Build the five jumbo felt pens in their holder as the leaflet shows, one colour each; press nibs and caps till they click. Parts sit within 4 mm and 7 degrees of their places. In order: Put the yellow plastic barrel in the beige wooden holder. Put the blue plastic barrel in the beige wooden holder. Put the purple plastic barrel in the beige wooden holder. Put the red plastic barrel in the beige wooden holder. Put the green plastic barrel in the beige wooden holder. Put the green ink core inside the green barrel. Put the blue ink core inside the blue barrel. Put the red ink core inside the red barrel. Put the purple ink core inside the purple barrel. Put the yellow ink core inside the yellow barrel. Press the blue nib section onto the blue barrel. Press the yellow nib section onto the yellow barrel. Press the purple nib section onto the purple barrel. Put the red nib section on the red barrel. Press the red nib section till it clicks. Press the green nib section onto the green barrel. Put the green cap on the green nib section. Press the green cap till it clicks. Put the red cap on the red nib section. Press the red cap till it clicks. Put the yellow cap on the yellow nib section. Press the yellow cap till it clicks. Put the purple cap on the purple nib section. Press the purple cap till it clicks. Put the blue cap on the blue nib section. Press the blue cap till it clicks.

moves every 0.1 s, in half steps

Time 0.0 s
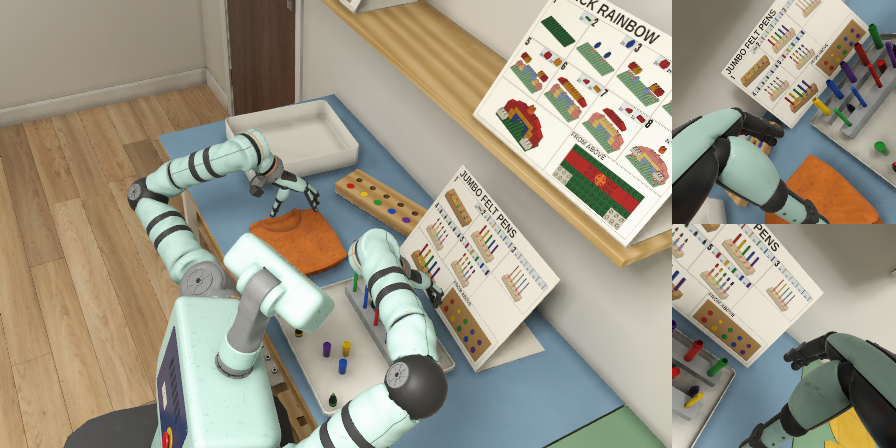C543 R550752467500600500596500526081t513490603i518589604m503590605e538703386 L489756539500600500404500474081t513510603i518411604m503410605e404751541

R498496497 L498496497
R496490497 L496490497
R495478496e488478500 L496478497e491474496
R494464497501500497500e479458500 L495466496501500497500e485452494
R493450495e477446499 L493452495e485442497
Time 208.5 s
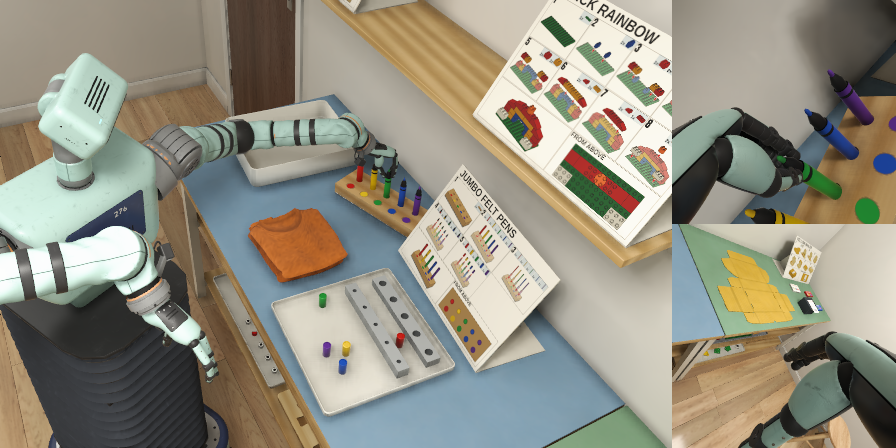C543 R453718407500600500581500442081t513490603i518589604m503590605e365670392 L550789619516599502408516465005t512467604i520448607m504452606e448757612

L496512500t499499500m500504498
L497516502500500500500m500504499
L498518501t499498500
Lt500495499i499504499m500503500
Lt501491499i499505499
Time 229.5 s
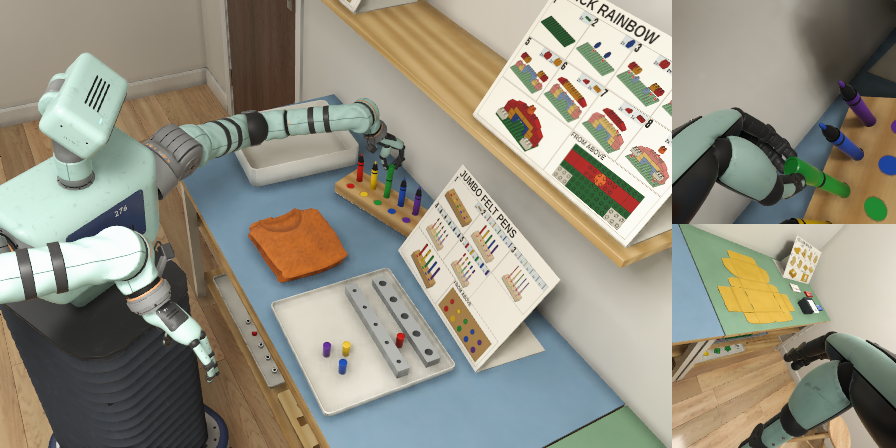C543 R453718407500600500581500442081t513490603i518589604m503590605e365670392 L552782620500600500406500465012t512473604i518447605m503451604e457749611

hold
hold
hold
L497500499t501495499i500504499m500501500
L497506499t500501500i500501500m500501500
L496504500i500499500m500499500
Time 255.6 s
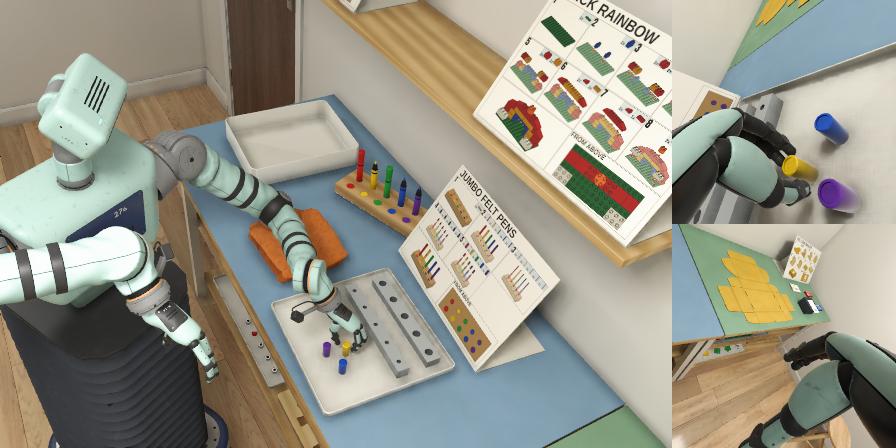C543 R453718407500600500581500442081t513490603i518589604m503590605e364670392 L521810487500600500406500533026t512479605i519441606m503441606e475777565

Lt501493500i500503501m500503501
Lt501493499i500503500m500504500
Li500503500m500505499
Li499505499m500505499
Lt500496499i499503500m500505499
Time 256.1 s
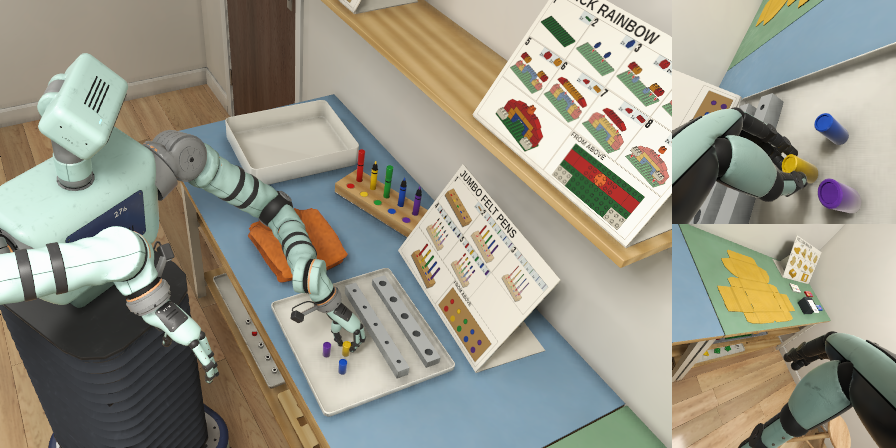C543 R453718407500600500581500442081t513490603i518589604m503590605e364670392 L521810487500600500406500533014t514472605i519444607m503447607e475777565

Lt500493499m500505499
Lt500491498m500505499
Lt500491498
L500494500t500491498
L500480500
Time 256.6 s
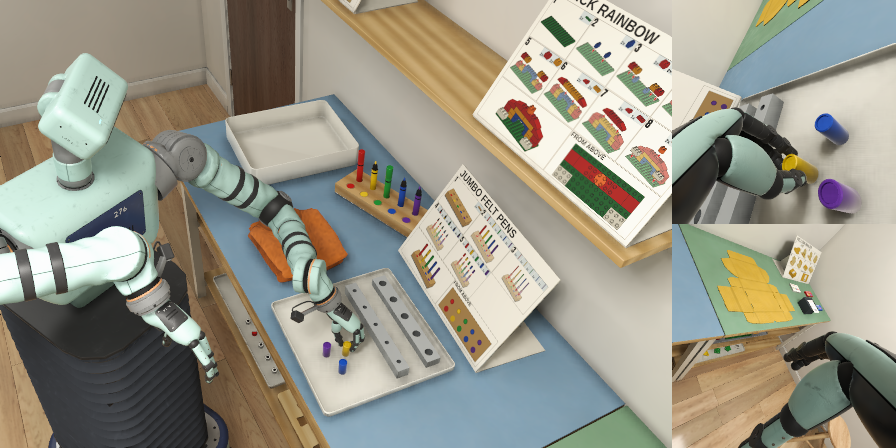C543 R453718407500600500581500442081t513490603i518589604m503590605e364670392 L521810487500600500406500533011t514470605i518443607m503449607e475777565

L498466501
L498458501
L498460501
L498474501
hold
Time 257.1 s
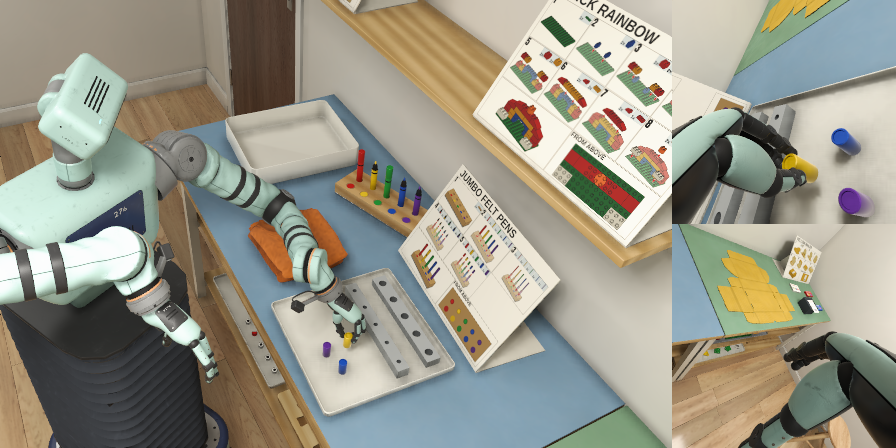C543 R453718407500600500581500442081t513490603i518589604m503590605e364670392 L521802487500600500406500533011t514470605i518443608m503449607e477775564

hold
hold
L499492510
L500486525500498500500
L504482548500494500500
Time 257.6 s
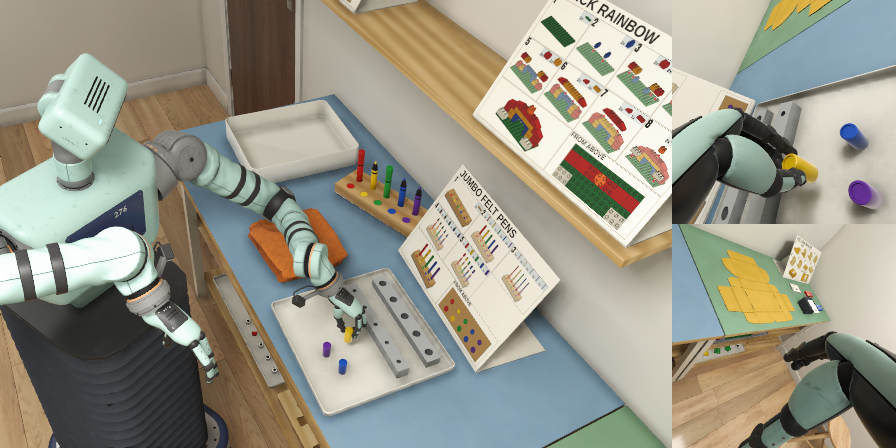C543 R453718407500600500581500442081t513490603i518589604m503590605e364670392 L521800489500600500405500532011t514470605i518443608m503449607e477774566

L508480571501490497500
L510478588501486497500
L510476597501486497500
L511476599501486497500e480464575
L510476597502486499500
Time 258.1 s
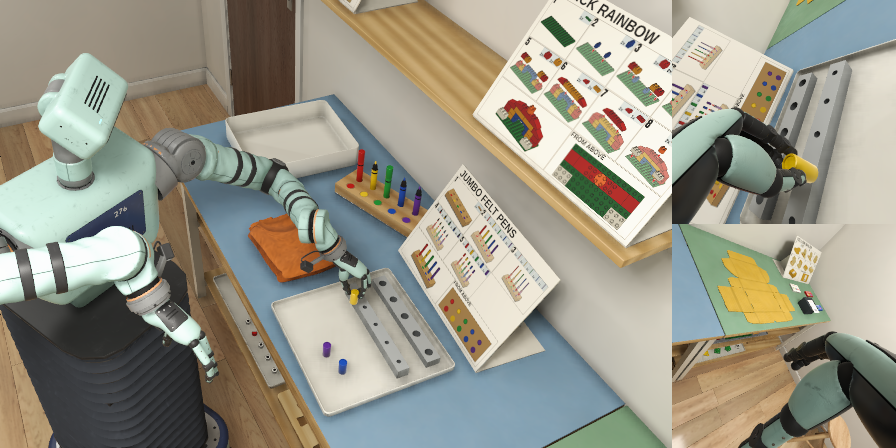C543 R453718407500600500581500442081t513490603i518589604m503590605e364670392 L525795513503600500402503521011t514470605i518443608m503449607e472768586

L510476597502486499500
L510476597501486497500
L512476596501486497500
L512476596501486497500
L510474597501486497500
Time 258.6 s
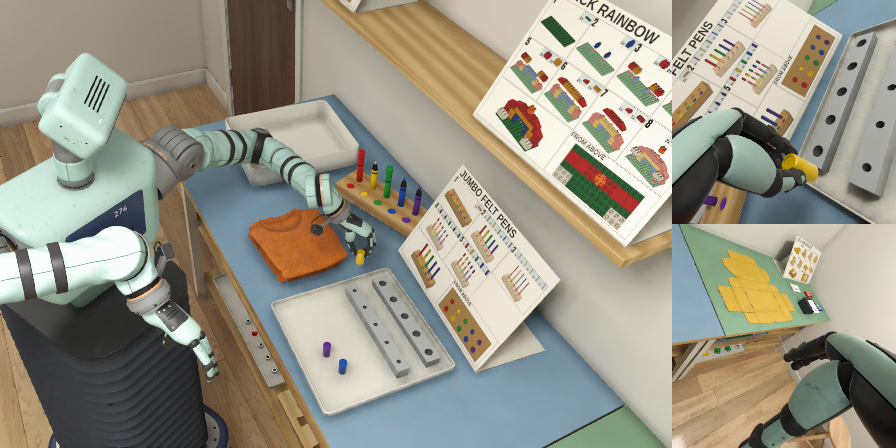C543 R453718407500600500581500442081t513490603i518589604m503590605e365670392 L529788543505600500400505507011t514470605i518443608m503449607e461757604

L510474597502484499500e457482538
L510476597502484499500
L510478597501486497500
L510476597503486496500
L510476597503486496500
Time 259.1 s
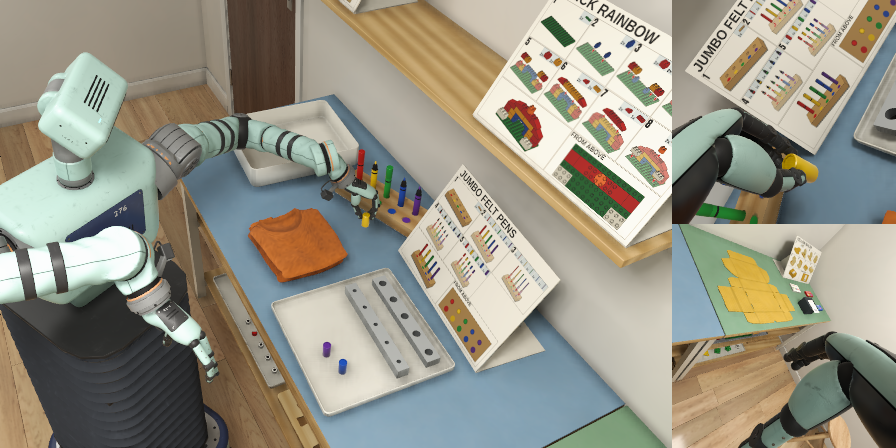C543 R453718407500600500581500442081t513490603i518589604m503590605e365670392 L533782571506600501400506493011t514470605i518443608m503449607e449753613

L512476596501486497500
L512476596502484499500
L509476595502484499500
L510476597503486496500
L510476597503486496500
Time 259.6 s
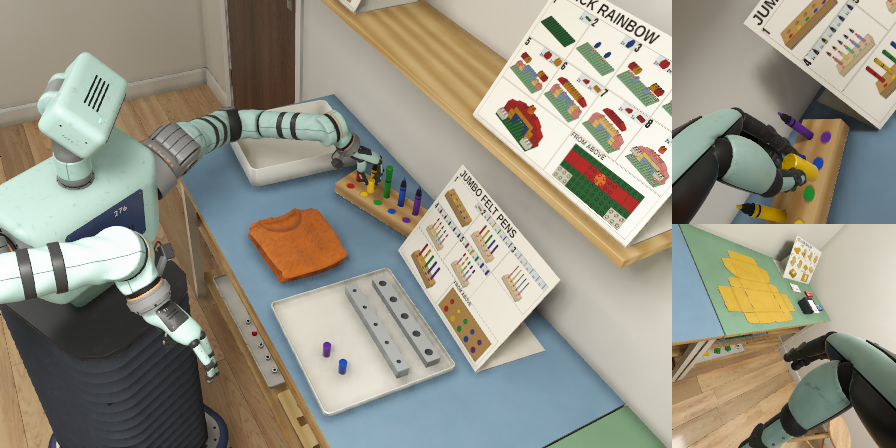C543 R453718407500600500581500442081t513490603i518589604m503590605e365670392 L536776595508600502402508481011t514470605i518443608m503449607e442750617

L510476597501486497500
L510476593501486497500
L509476591503484496500e504498500
L507482578503486496500
L506492561502488499500
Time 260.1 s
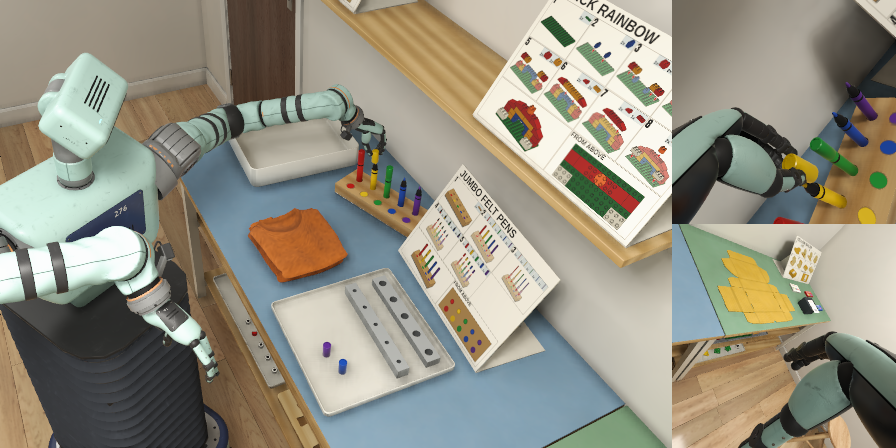C543 R453718407500600500581500442081t513490603i518589604m503590605e365670392 L539771621510599503406510468011t514470605i518443608m503449607e441749617

L504502544
L501510527
L501508513
hold
hold
hold
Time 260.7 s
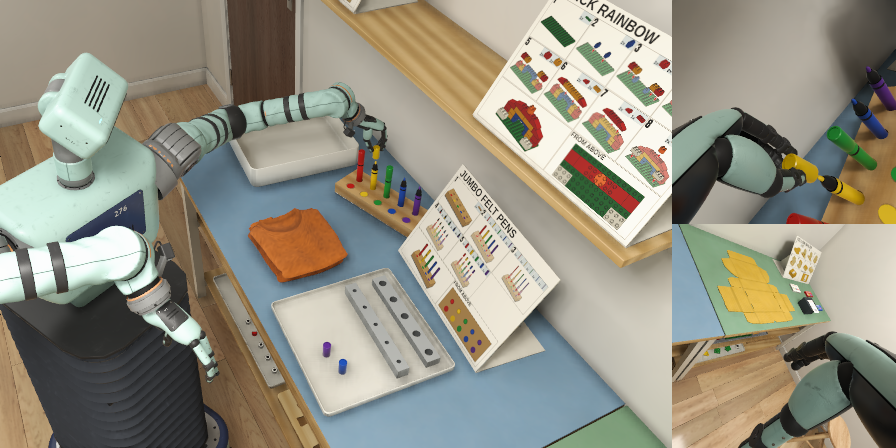C543 R453718407500600500581500442081t513490603i518589604m503590605e365670392 L541773628510599504407510465011t514470605i518443608m503449607e443749617

hold
L498506501
L499516503
L498522501
L498522501
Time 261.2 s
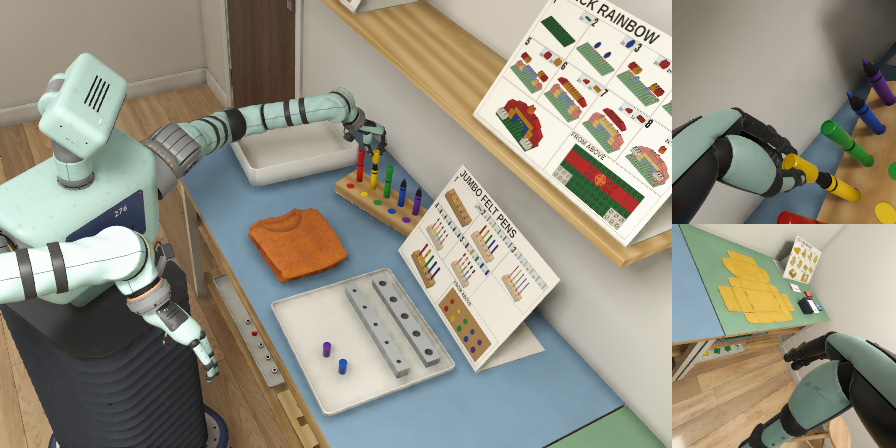C543 R453718407500600500581500442081t513490603i518589604m503590605e365670392 L541778628510599504407510465011t514470605i518443608m503449607e442751616

L497520499
L497518499
L497516499
L497514499499500498500
L497506499
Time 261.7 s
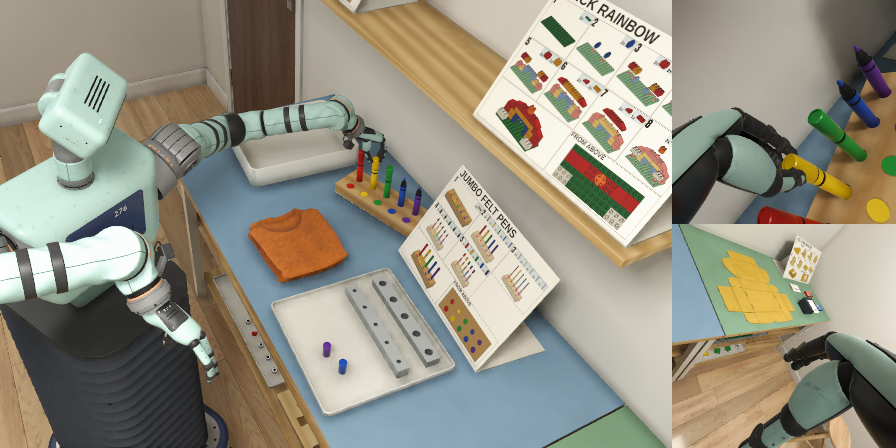C543 R453718407500600500581500442081t513490603i518589604m503590605e365670392 L541783628510599503407511465011t514470605i518443608m503449607e442754615

hold
hold
Lt499500500i500502500m500502499
Lt500499500i500501500m500501500
Lt500501500i500499500m500499500
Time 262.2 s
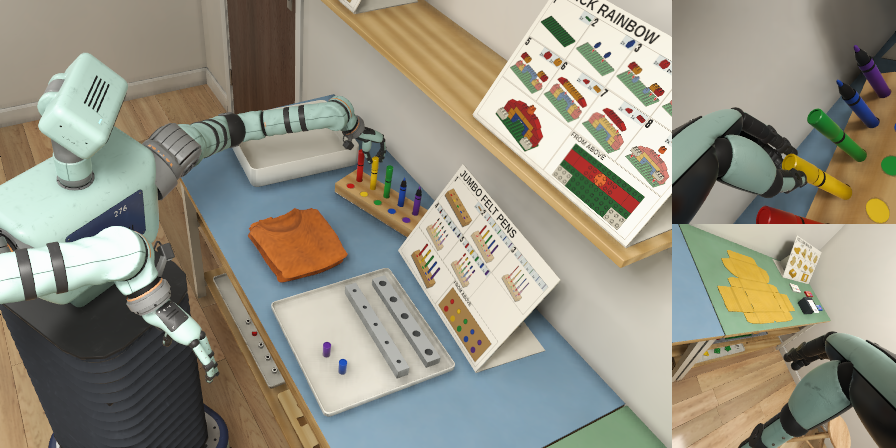C543 R453718407500600500581500442081t513490603i518589604m503590605e365670392 L541783628510599503407511465013t514471605i518443608m503449607e442754615

Lt500501500i500498500m500498500
Lt500502500i500497500m500497500
Lt500503500i500497500m500497500
Lt500508500i499496499m500493499
Lt499507499i499500498m501495498
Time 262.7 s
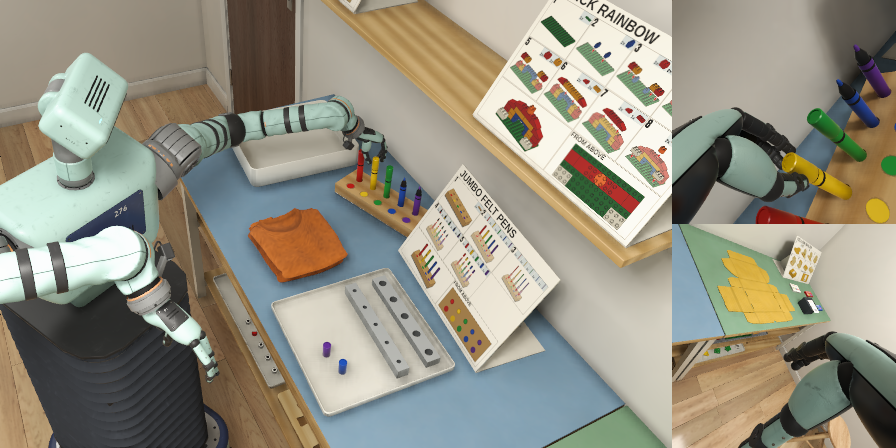C543 R453718407500600500581500442081t513490603i518589604m503590605e365670392 L541783628510599503407511465023t514476605i518438607m503443607e442754615

Lt499505499i500502498m501497498
Lm501500499
Li500502500
hold
Li500501500
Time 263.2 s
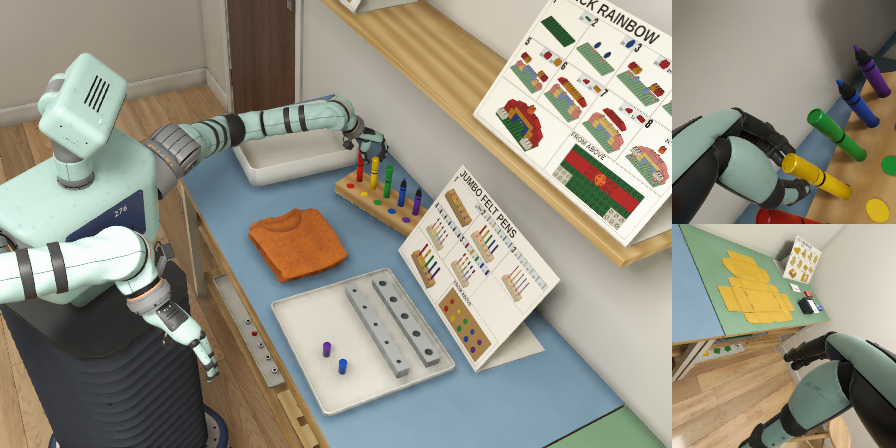C543 R453718407500600500581500442081t513490603i518589604m503590605e365670392 L541783628510599503407511465025t513479604i518441606m504442605e442754615

hold
L498492501501500502500
L500488500498500505500
L503484501497500506500
L505482502496500509500
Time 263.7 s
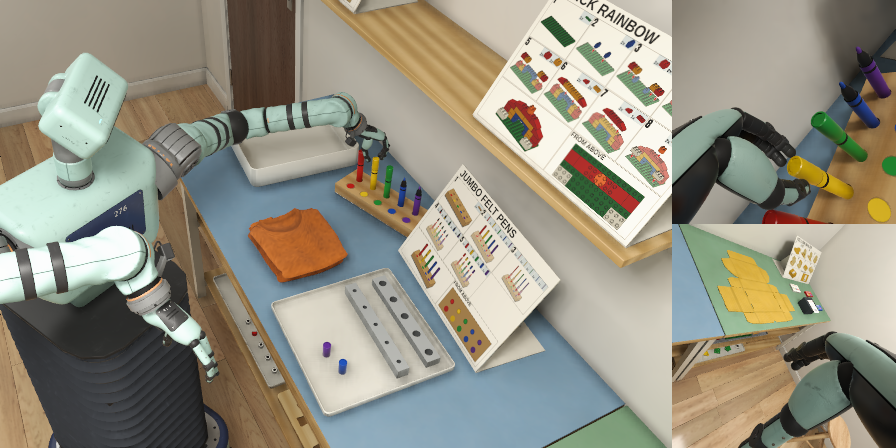C543 R453718407500600500581500442081t513490603i518589604m503590605e365670392 L541782629507600502407507465025t513479604i518442606m504442605e444752616

L504480500497500511500
L502482499498500508500
L500486500498500505500
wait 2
L497496499
hold
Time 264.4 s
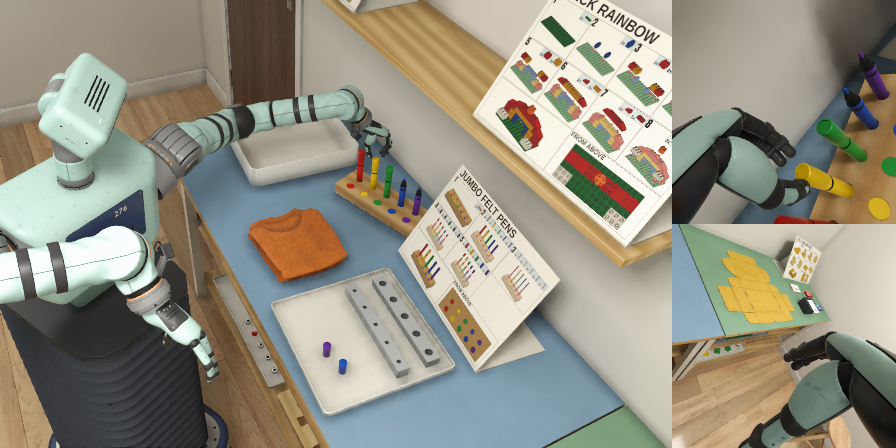C543 R453718407500600500581500442081t513490603i518589604m503590605e365670392 L542779629500600500406500465025t513479604i518442606m504442605e448748616

Lt500495500i500506500m500505500
Lt500491500m500510500
Lt500496500i500507500m500505500
Lt500496500i500506500m500505500
Lt500500499i500502499m500501500
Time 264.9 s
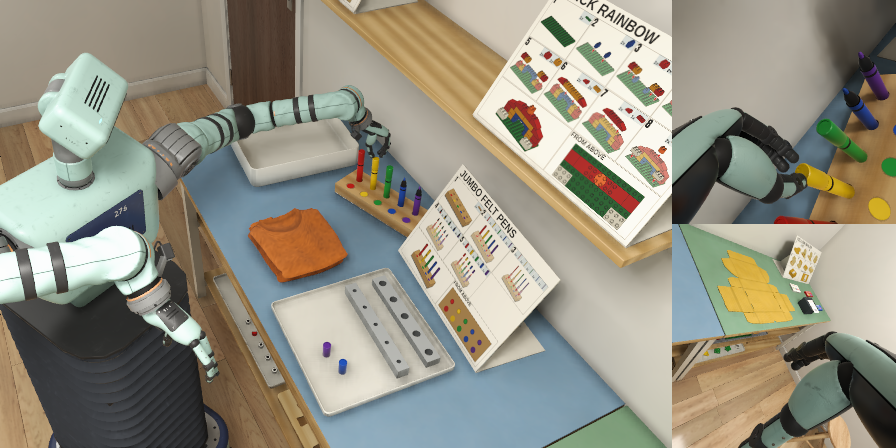C543 R453718407500600500581500442081t513490603i518589604m503590605e365670392 L543779628500600500406500465011t513473604i518450606m504450605e448748616

Lt501492498i499506498m500503499
Lt500499500i500501500m500502500
Lt500498500i500502500m500501500
Lt501490496i500508497m500504498
Lt499501501i500499500m499500500
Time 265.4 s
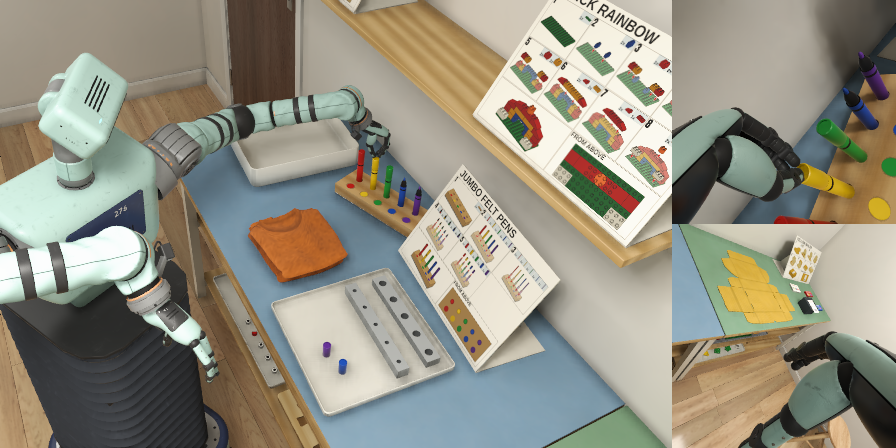C543 R453718407500600500581500442081t513490603i518589604m503590605e365670392 L543779628500600500406500465000t514466602i518456604m504453604e448748616

L497498499t500499500i500501500m500501500
Lt500500501i499500500
L498500501t500502501i500498501m500499501
L497504499i500497501
L497508499
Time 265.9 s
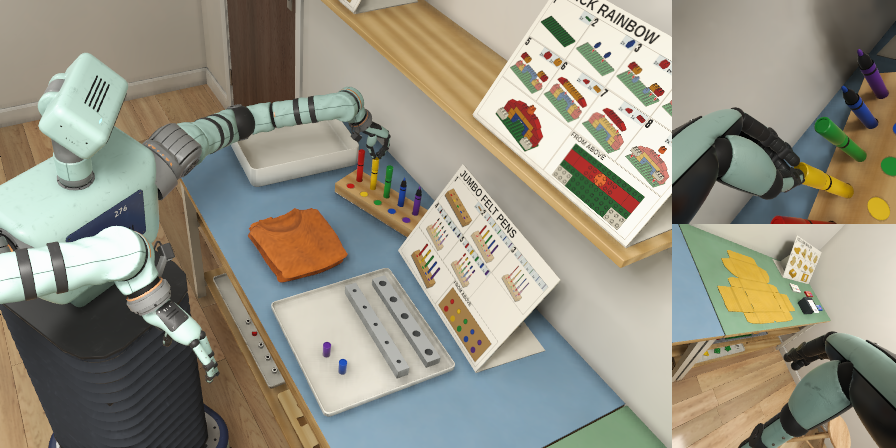C543 R453718407500600500581500442081t513490603i518589604m503590605e365670392 L543780629500600500406500465003t513469604i517453605m503452605e448748615

L497510499
L497514499
L498518501
L499520503t499502501
Lt499503501
